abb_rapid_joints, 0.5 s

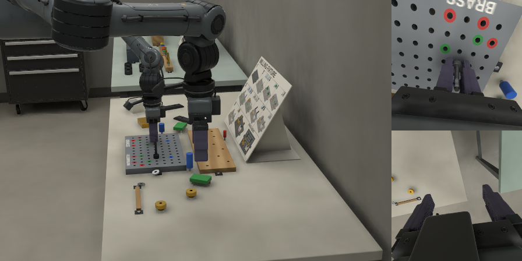R joints 75 67 -86 114 -84 -9 136, 401 -355 307, 0 0 -100, 0 -100 0, 94. L joints 13 65 -62 96 -45 -28 106, 267 401 38, 0 0 -100, -9 100 0, 18. Torso joints 674. Base. Camera 349 -1533 793, 3 93 -35, 100 -4 -2
T_ROB_R: MoveAbsJ [75.4,67.3,-85.8,113.7,-83.7,-8.9,135.8], vmax, fine, tool0;
T_ROB_R: g_MoveTo 94.0;
T_ROB_L: MoveAbsJ [13.0,65.2,-61.7,96.1,-44.6,-28.5,105.8], vmax, fine, tool0;
T_ROB_L: g_MoveTo 17.6;
Set_torso [674.1];
Set_base [0.0,0.0,0.0];

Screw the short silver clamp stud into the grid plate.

T_ROB_R: MoveAbsJ [75.4,67.3,-85.8,113.7,-83.7,-8.9,135.7], vmax, fine, tool0;
T_ROB_L: MoveAbsJ [21.1,66.0,-73.0,95.7,-41.7,-26.7,44.4], vmax, fine, tool0;
T_ROB_L: g_MoveTo 0.0;
Set_base [0.1,0.0,0.0];
